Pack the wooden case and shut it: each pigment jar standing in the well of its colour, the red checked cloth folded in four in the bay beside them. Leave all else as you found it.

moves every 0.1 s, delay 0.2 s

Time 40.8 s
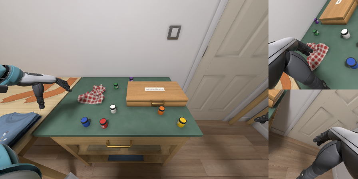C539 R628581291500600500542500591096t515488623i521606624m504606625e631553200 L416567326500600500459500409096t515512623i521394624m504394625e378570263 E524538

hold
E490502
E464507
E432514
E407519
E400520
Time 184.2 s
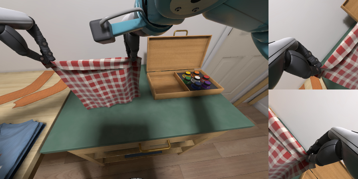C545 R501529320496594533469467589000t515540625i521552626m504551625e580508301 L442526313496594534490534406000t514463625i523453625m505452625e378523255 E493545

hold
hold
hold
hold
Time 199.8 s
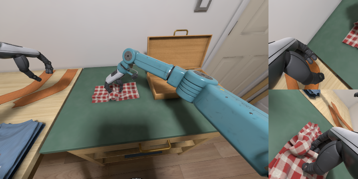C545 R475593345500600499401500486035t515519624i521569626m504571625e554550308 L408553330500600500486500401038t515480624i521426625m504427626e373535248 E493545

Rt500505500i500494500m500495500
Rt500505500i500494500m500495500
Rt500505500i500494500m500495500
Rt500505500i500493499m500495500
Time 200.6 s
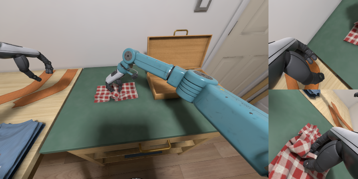C545 R475593345500600499401500486016t515526625i521556626m504559625e554550308 L408553330500600500486500401038t515480624i521426625m504427626e373535248 E493545

Rt500507499i500494498m500495500
Rt500508500m500495500
Rt500503499m500495500
Rt500505499i499498500m500499500
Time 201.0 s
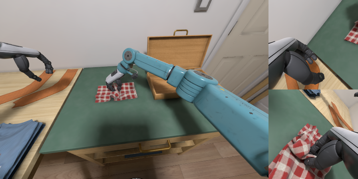C545 R475593345500600499401500486004t515532625i522549625m504553626e554550308 L408553330500600500486500401038t515480624i521426625m504427626e373535248 E493545

Rt501510497i499495498m500497498
Rt501512497i499494498
hold
Ri499495498m500497499
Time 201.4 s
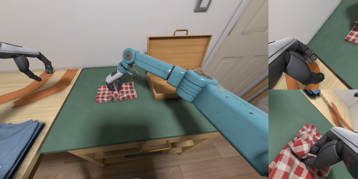C545 R475593345500600499401500486002t515533625i521549625m504550626e554550308 L408553330500600500486500401038t515480624i521426625m504427626e373535248 E493545

hold
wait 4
R500502500t501515496i499491497m501496498
R500499500t502520494i498488495m501494497
R500493500i498487495
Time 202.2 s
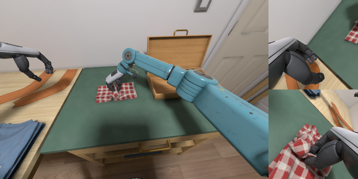C545 R475593345500600499401500486002t515533625i521550625m504550626e554550308 L408553330500600500486500401038t515480624i521426625m504427626e373535248 E493545

R500484500t502521493
R500474500
R500469500
R500465500e499479501
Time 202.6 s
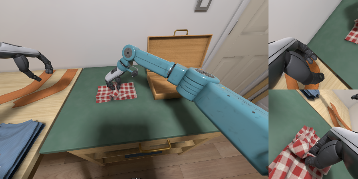C545 R475588344500600499401500486001t514534625i519549625m504550626e554548308 L408553330500600500486500401038t515480624i521426625m504427626e373535248 E493545

R500464500e498477501
R500465501e496478500
R500467501
R500472500
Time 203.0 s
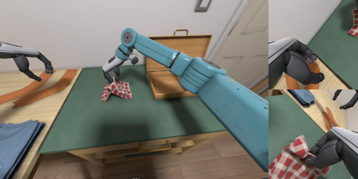C545 R475573344500600499401500486001t514534625i520549625m504550626e553540309 L408553330500600500486500401038t515480624i521426625m504427626e373535248 E493545

R500479499
R500488500
hold
hold
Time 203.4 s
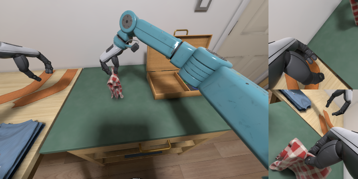C545 R475562344500600499401500486001t514534625i520549625m504550626e551533308 L408553330500600500486500401038t515480624i521426625m504427626e373535248 E493545

hold
hold
hold
hold
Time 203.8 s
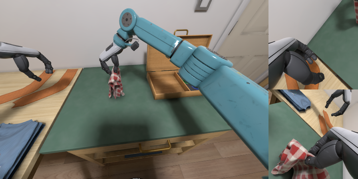C545 R475562344500600499401500486001t514534625i520549625m504550626e551532308 L408553330500600500486500401038t515480624i521426625m504427626e373535248 E493545

hold
hold
hold
hold
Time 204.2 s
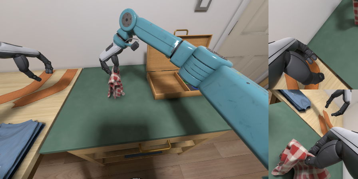C545 R475562344500600499401500486001t514534625i520549625m504550626e551532308 L408553330500600500486500401038t515480624i521426625m504427626e373535248 E493545

hold
hold
hold
hold
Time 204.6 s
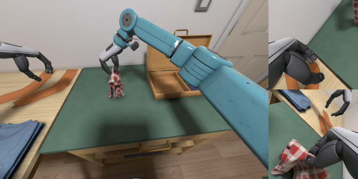C545 R475562344500600499401500486001t514534625i520549625m504550626e551532308 L408553330500600500486500401038t515480624i521426625m504427626e373535248 E493545

hold
hold
hold
hold
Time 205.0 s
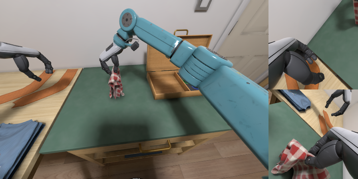C545 R475562344500600499401500486001t514534625i520549625m504550626e551532308 L408553330500600500486500401038t515480624i521426625m504427626e373535248 E493545

hold
hold
hold
hold
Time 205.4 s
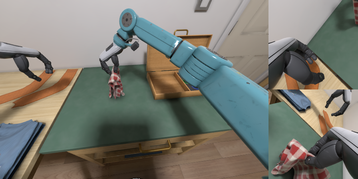C545 R475562344500600499401500486001t514534625i520549625m504550626e551532308 L408553330500600500486500401038t515480624i521426625m504427626e373535248 E493545

hold
hold
hold
hold
